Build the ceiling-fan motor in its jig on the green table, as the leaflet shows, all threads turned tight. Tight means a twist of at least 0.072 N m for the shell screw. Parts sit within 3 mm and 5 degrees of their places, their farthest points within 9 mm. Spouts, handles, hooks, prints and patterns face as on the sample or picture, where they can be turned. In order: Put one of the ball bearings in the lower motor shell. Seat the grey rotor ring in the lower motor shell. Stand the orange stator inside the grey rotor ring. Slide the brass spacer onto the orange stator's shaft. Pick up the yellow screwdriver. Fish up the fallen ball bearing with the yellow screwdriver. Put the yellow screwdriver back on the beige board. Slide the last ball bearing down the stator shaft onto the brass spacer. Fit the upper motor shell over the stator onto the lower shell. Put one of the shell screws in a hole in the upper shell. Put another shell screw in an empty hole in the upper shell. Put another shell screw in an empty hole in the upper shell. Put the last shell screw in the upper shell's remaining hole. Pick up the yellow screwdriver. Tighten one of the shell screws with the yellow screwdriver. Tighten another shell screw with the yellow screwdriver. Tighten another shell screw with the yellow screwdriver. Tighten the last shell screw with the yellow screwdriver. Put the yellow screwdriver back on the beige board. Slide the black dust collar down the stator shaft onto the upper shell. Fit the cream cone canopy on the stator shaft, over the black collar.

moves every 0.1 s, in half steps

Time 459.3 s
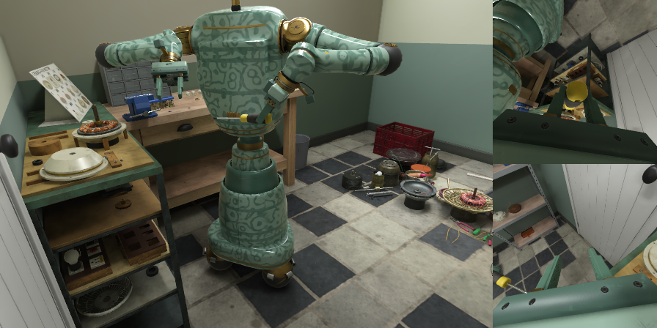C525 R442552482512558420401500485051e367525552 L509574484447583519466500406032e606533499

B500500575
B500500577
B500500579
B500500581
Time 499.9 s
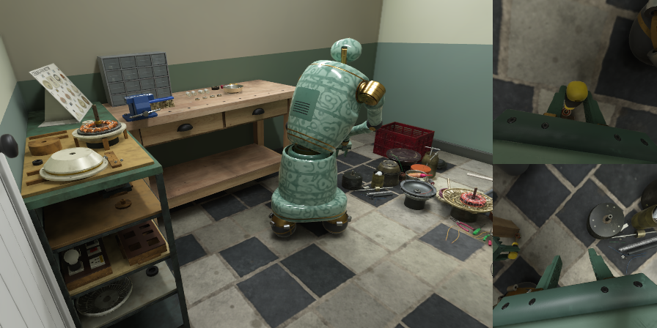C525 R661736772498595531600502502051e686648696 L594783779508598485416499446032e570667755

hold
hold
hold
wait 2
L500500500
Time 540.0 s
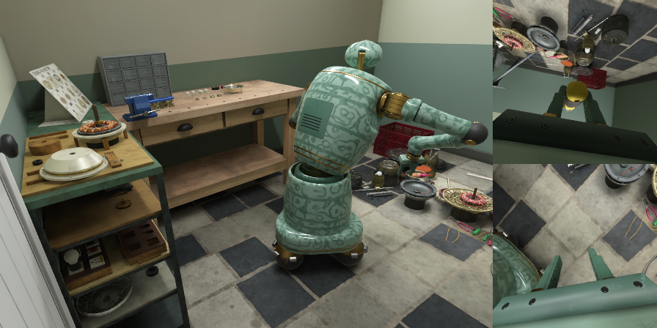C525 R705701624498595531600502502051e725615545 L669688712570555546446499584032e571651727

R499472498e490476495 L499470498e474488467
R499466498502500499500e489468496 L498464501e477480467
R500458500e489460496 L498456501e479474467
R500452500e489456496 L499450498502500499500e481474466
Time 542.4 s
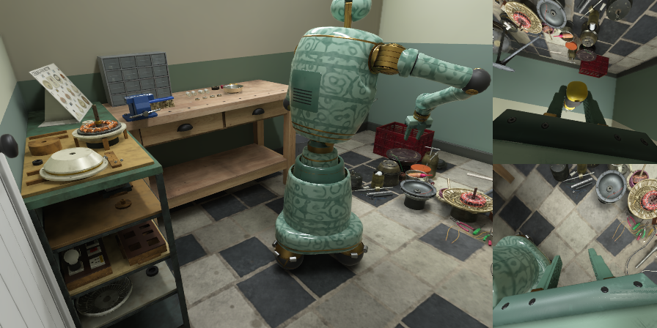C525 R705648624499595532600501502051e710561542 L669635712571554546446499584032e559612697

R499462498e490460501 L499460498e498464483
R499460498e490460501 L499460498e498464480
R500458500e490460501 L497458500500500500500e498464480
R500460500e490460501 L499458498e498464480
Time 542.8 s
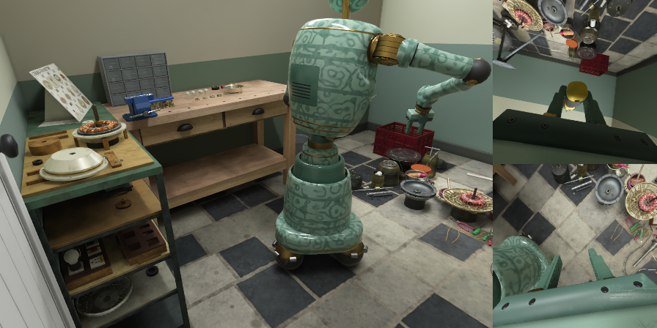C525 R705639624499595532600501502051e708552542 L669626712571554546446499584032e558604693

R499462498e490462501 L499460498e500466479
R499460498e489462499 L498460501e500468476
R499460498498500501500e489464499 L500460500e500468473
R499466498e489466502 L499464498e500466473
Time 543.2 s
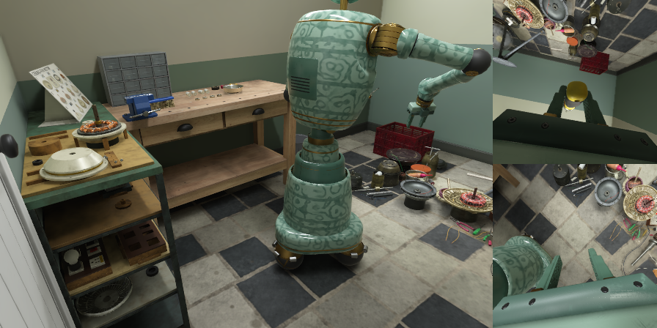C525 R705631624498595531600501502051e705544542 L669618712571554546446499584032e558596688

R500474500e487470503 L499472498e499464474
R500482500e490480501 L499480498500500500500e500476476
R497490500e494494500 Le503492476
hold
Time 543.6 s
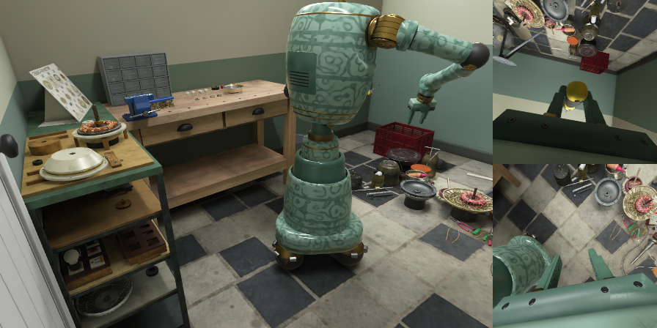C525 R704627624498595531600502502051e703540543 L669614711570555545446499584032e558591683

hold
L498496501
hold
hold
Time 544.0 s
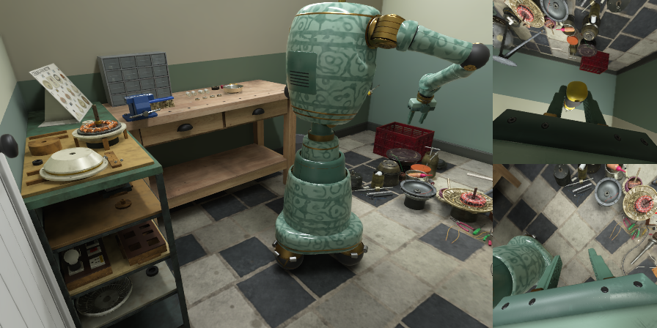C525 R704627624498595531600501502051e703540543 L669614712570555545446499584032e558592683

L496490498500504500500
L493484495500510500500
L489476494500518500500
L484468490500524500500
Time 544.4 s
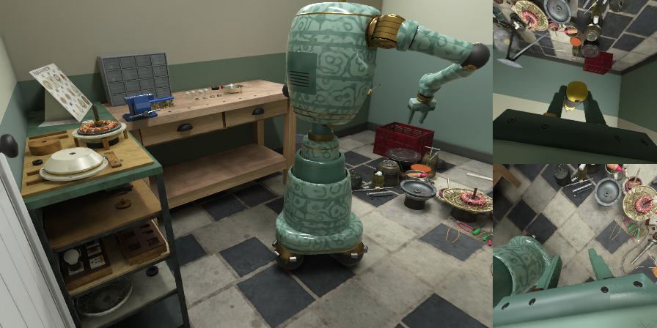C525 R704627624498595531600501502051e703540543 L667612711573555540453499588032e556590687

L482460489500530500500
L481458487500532500500
L478456487499534498500
L477454486499534498500
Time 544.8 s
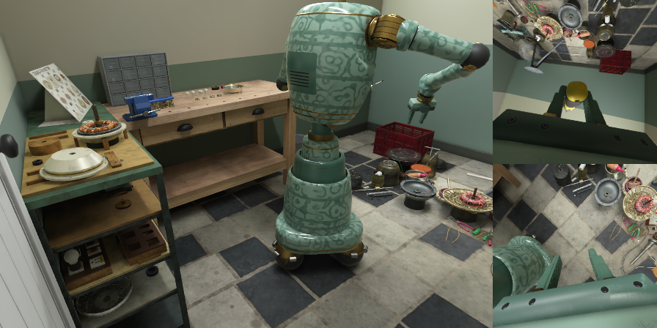C525 R704627624498595531600501502051e703540543 L664605709579556524471499596032e548582703

L477454486500534500500
L478456484500534500500
L478456487500534500500
L477456489500534500500
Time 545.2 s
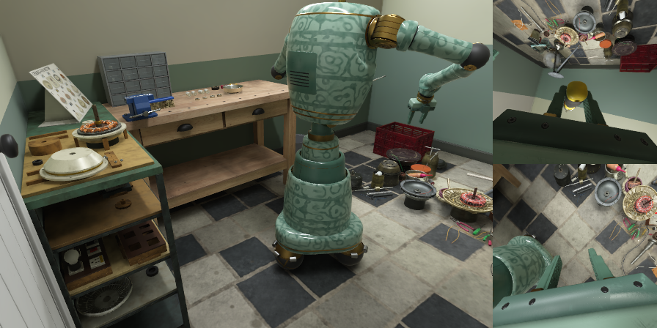C525 R704627624498595531600501502051e703540543 L658595705582557500500499600032e542567719

L477456486500532500500
L477456486500532500500
L475456487500534500500
L474456488500534500500
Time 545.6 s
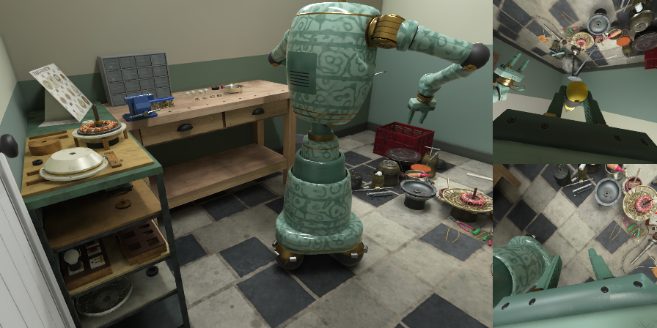C525 R704627624498595531600501502051e703540543 L653586702579558480525500597032e539548730

L474456488500532500500
L474456488500532500500
L475458490500532500500
L475458490499534498500
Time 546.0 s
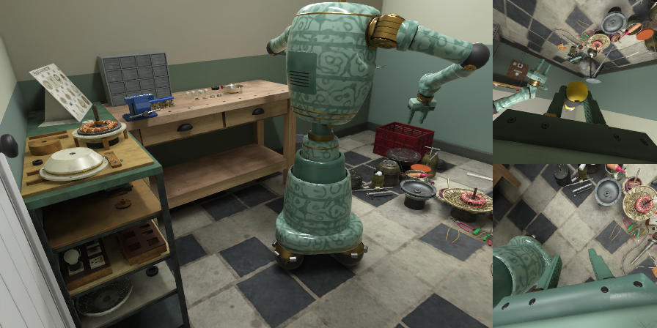C525 R704627624498595531600501502051e703540543 L647578700571559461548500588032e537535734

L474456488499534498500
L474454488500534500500
L474458488500532500500
L478464490500528500500
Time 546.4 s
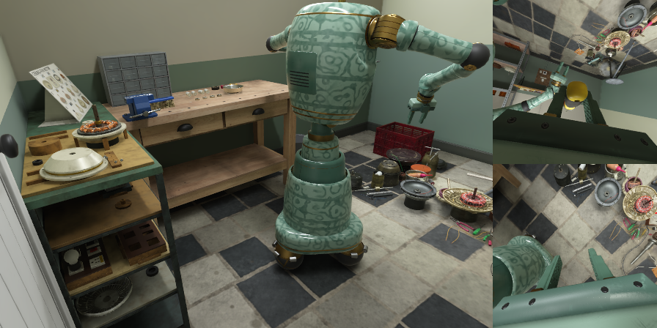C525 R704627624498595531600501502051e703540543 L641570697560559446566500575032e537531735

L483472493500520500500
L490480495499512498500
L495490497499506498500
hold
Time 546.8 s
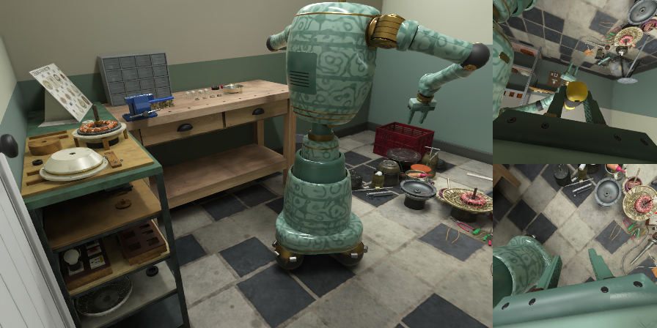C525 R704627624498595531600501502051e703540543 L638565696552559439576501565032e537531735

hold
R500498500
R498494501501502502500
R494480508503506503500e498504494
R489460518504510505500e496506490
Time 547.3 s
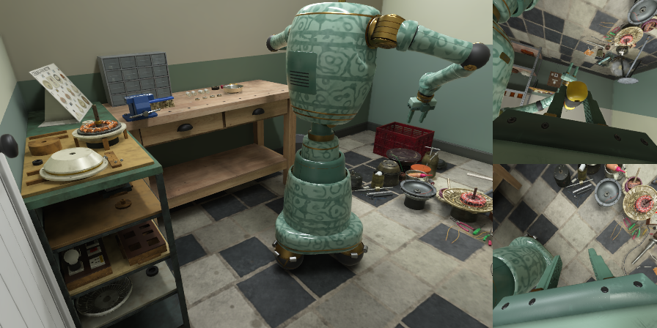C525 R704625625498595532600502500051e703540542 L638565696552559439576501565032e537531735

R486442526507514505500e494506487
R485424529510518505500e493506483
R489408523512522505500e490506477
R493392517511524504500e489506472
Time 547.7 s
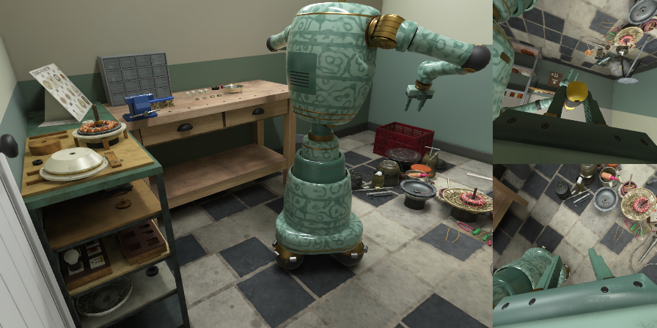C525 R701609630499592538599507487051e702541538 L638565696552559439576501565032e537531735

R501384507511526501500e488504471
R505382496513526497500e486504469
R508386485513528494500e486502469
R511394477512526489500e488500471
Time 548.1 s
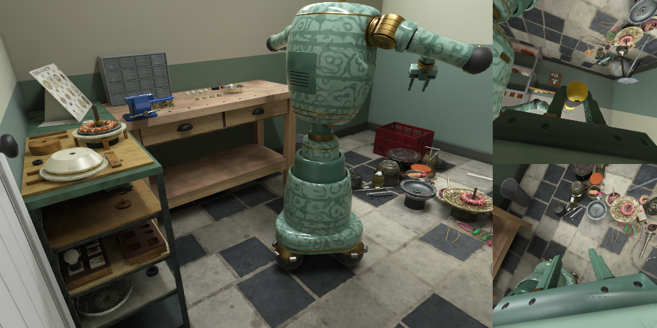C525 R702584629509588546594507468051e699541532 L638565696552559439576500565032e537531735

R515406471511524488500e488498474
R512420471509522489500e490498477
R509438474506518489500e493500483
R507458481505512490500e494500490
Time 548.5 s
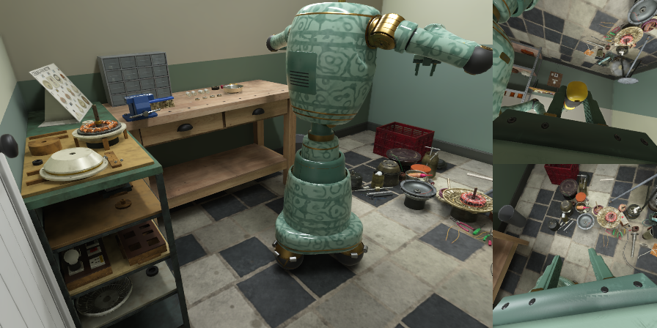C525 R705566623524583549588502453051e697541527 L638565696552559439576500565032e537531735

R504478489503508495500e496500493
R500492494e499500498
hold
R500500500
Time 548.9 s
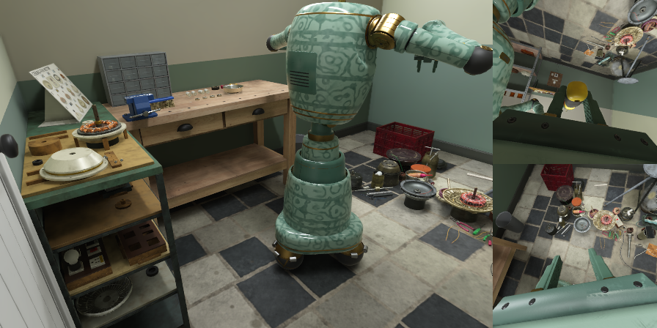C525 R706563622528582550587500450051e696541526 L638565696552559439576500565032e537531735

hold
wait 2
B500500499
B500500496
B500500491
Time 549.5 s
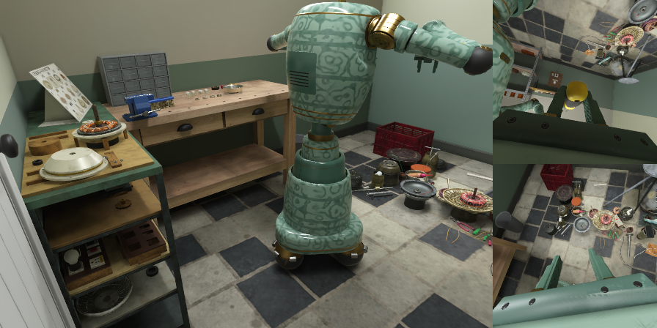C525 R706563621528582549586500450051e696541525 L639565696552559438576500564032e538531735

B500500487
B500500484
B500500480
B500500476
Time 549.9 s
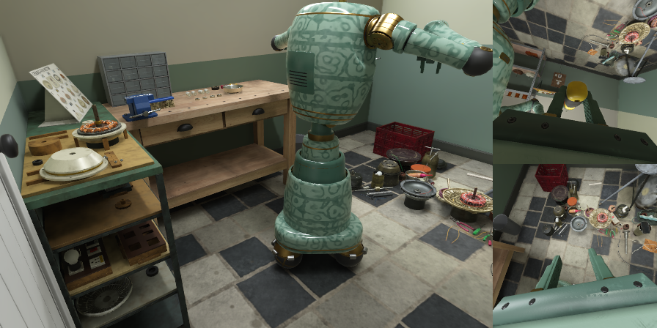C525 R707563614531582548584500445051e692541520 L644565693548559436580500560032e544531737

B500500472
B500500468
B500500464
B500500460
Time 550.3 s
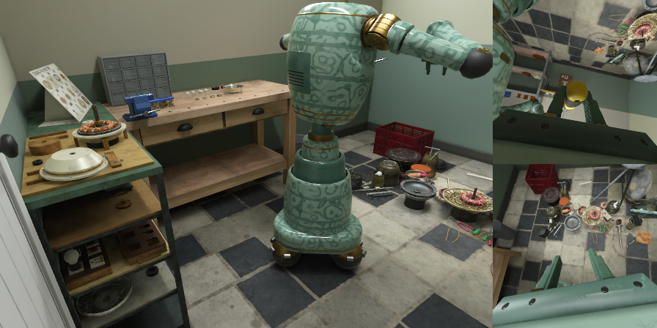C525 R707563602536582544578500437051e683541510 L653565686541559431586500552032e558531741

B500500457
B500500453
B500500450
B500500447
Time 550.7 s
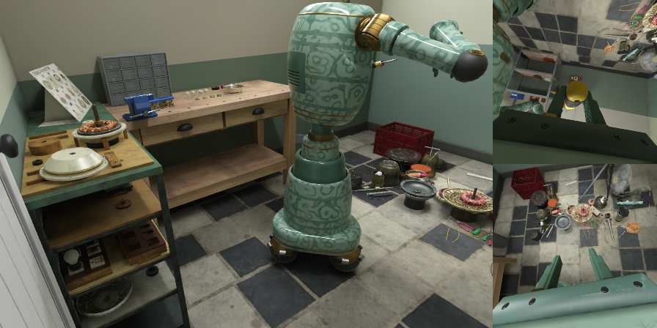C525 R706563584542582539568500426051e669541497 L664565675531559426592501539032e577531743

B500500444
B500500441
B500500438
B500500434
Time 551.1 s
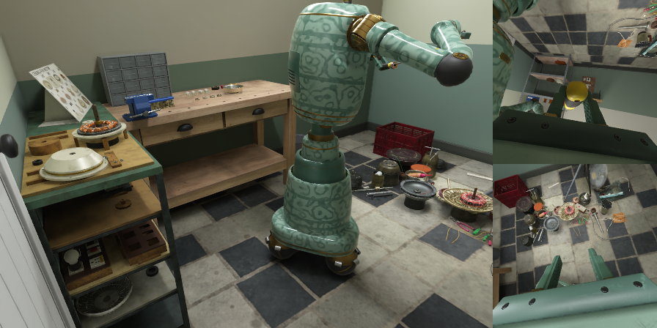C525 R701563565547582532555500417051e649541483 L674565661519559422597501524032e602531742

B500500432
B500500430
B500500428
B500500426
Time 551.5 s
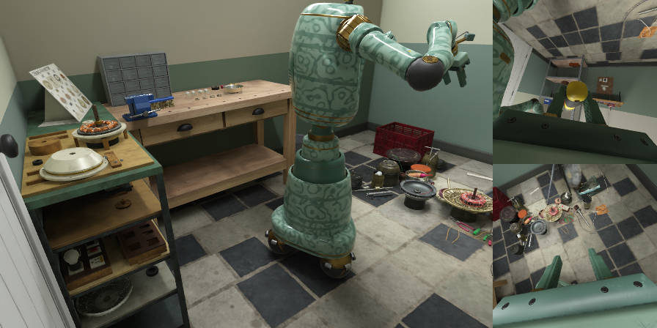C525 R690563541553582521536500407051e622541472 L685565641502559420600501503032e631531735

B500500423
B500500422
B500500419
B500500419
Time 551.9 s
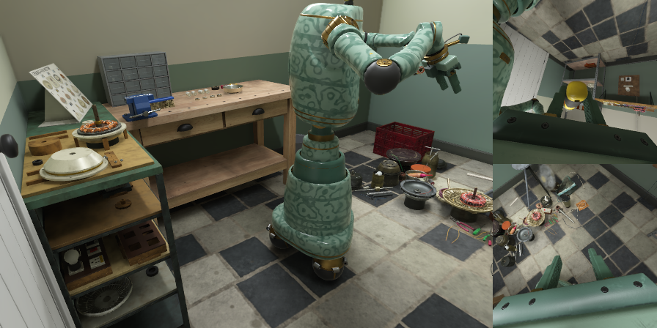C525 R670563515557582506510500400051e590541467 L691565612480559422597501476032e661531720

B500500417
B500500416
B500500415
B500500413
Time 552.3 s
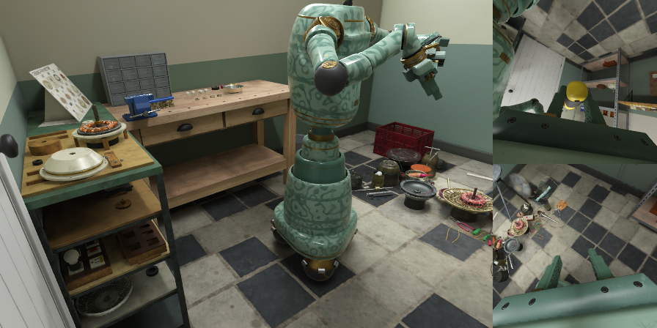C525 R644563496556582491484500401051e555541470 L690565585461559430588501452032e688531696

B500500412
B500500414
B500500412
B500500412
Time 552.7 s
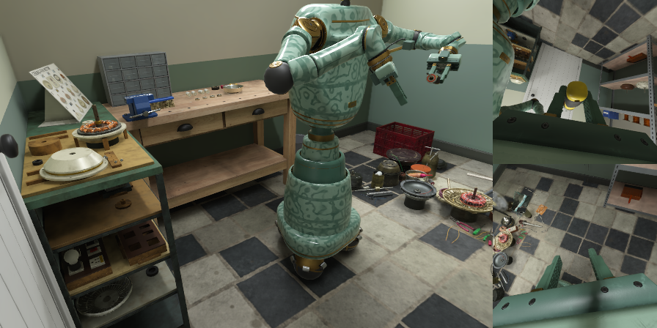C525 R617563485553582478461500408051e521541482 L683565561446559441574501433032e709531665

B500500414
B500500413
B500500414
B500500414
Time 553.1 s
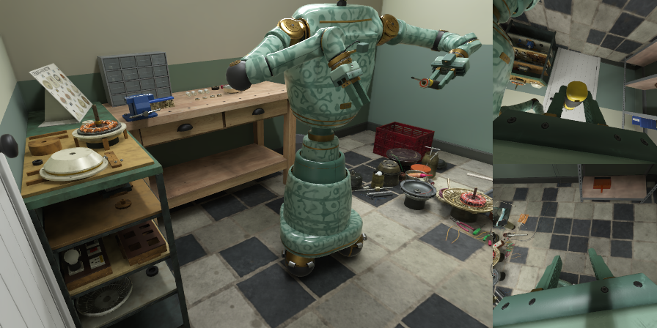C525 R581563480544582464436501423051e491541503 L666565533431559459551501414032e721531630

B500500415
B500500415
B500500417
B500500419
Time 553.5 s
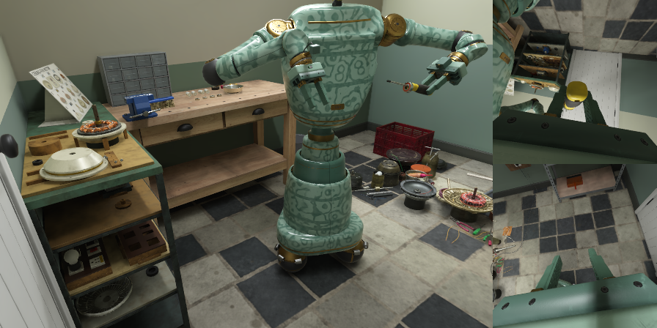C525 R550563485534582454419501442051e469541530 L645565515423559478527501404032e723531595

B500500421
B500500422
B500500424
B500500426
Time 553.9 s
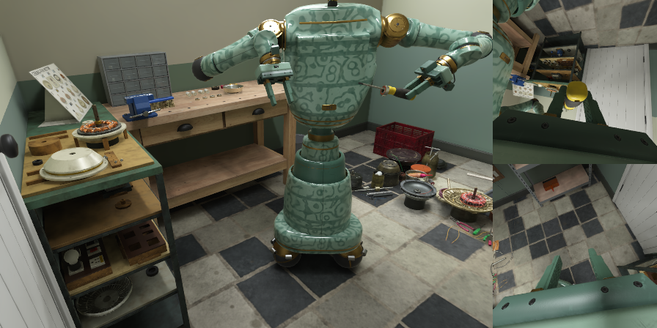C525 R526563494523582448409501460051e455541559 L626565504420559495507501400032e717531562

B500500428
B500500431
B500500433
B500500436
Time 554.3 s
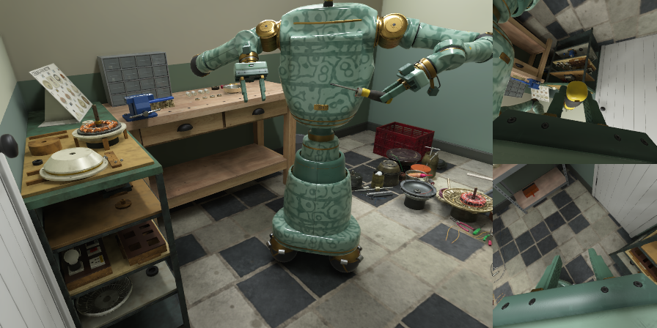C525 R502563511510582444402501483051e448541588 L601565497421559514483501401032e705531535

B500500440
B500500442
B500500444
B500500448
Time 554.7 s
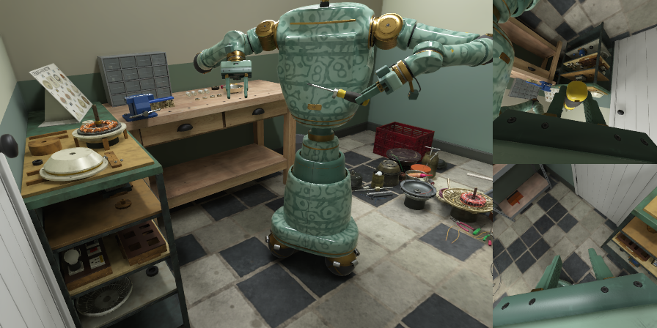C525 R489563525502582443400501498051e448541612 L585565496424559526468501405032e691531514

B500500452
B500500455
B500500458
B500500462
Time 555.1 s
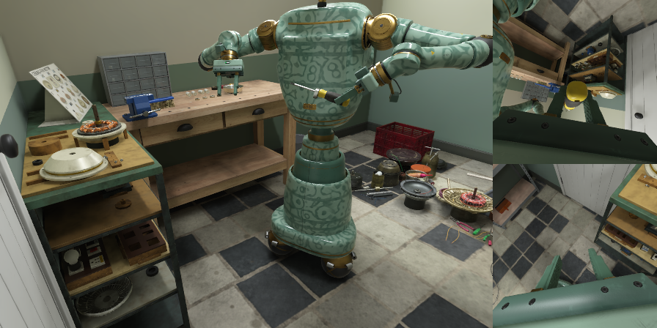C525 R478563540493582443401500513051e450541631 L568565497429559537454500411032e678531500

B500500466
B500500469
B500500474
B500500477
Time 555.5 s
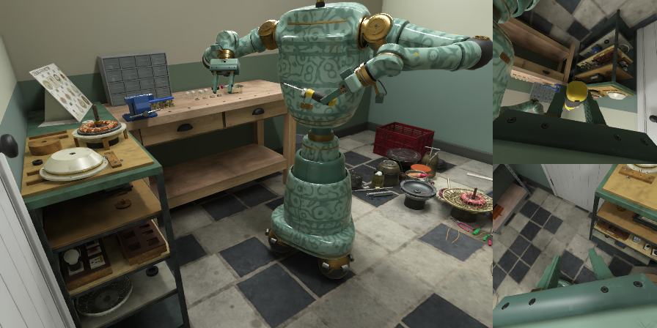C525 R473563549488582444402500521051e453541643 L559565498432559543447500415032e667531491

B500500481
B500500485
B500500489
B500500493
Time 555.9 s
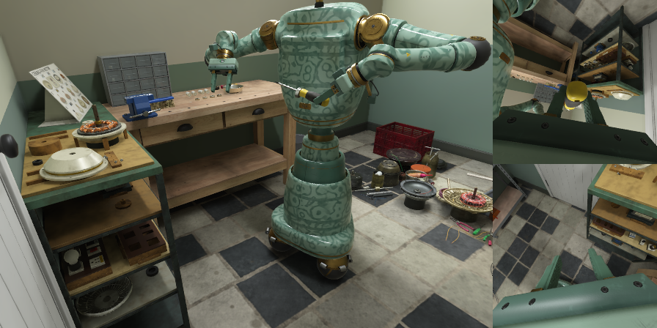C525 R470563554486582445403500526051e455541650 L554565500434559546443500418032e662531488

hold
B501499499
B503498498
B506497497
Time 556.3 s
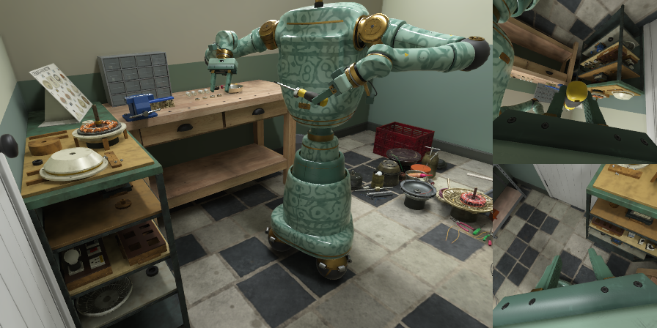C525 R469563555485582445404500527051e455541650 L553565500434559547442500418032e660531487

B509495496
B512493494
B514492492
B516490491
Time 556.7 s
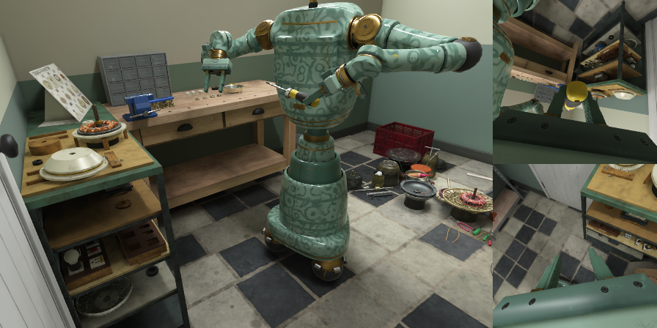C525 R462563556484582445404500529051e451541651 L545565499435559548441500419032e653531484

B518489490
B520488489
B522487488
B524485487
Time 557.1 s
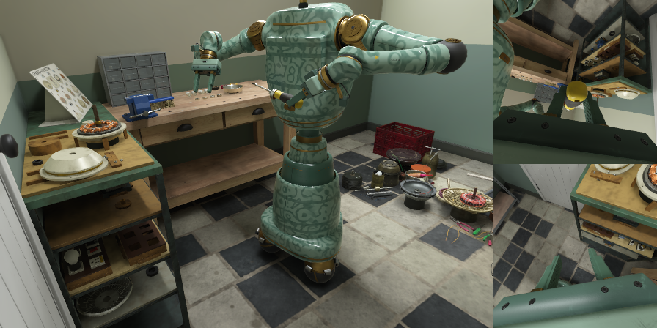C525 R450563557482582446405500532051e442541653 L531565497437559550438500421032e639531479

B526484486
B527484485
B528483484
B529482484
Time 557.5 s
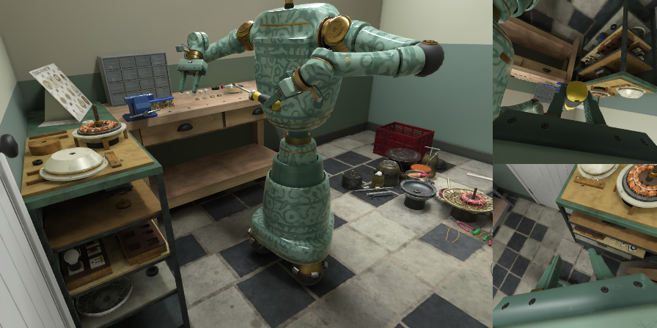C525 R435563559480582447407500536051e432541655 L512565496439559553434500425032e620531473

B530482484
B530482483
B531481482
B532481483
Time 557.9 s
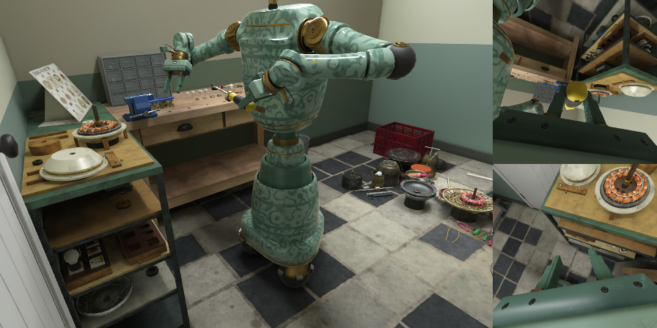C525 R420563563477582448409500541051e419541659 L494565496442559556431500428032e598531467

B531481483
B530481483
B530482483
B530482484
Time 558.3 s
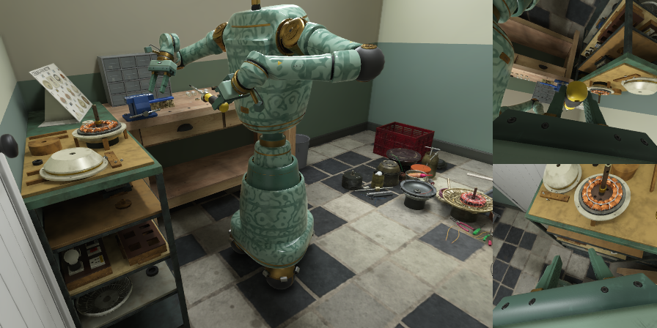C525 R403563567475582449411500545051e407541663 L474565497445559559427500431032e576531462

B529482484
B527484485
B526485486
B524485487
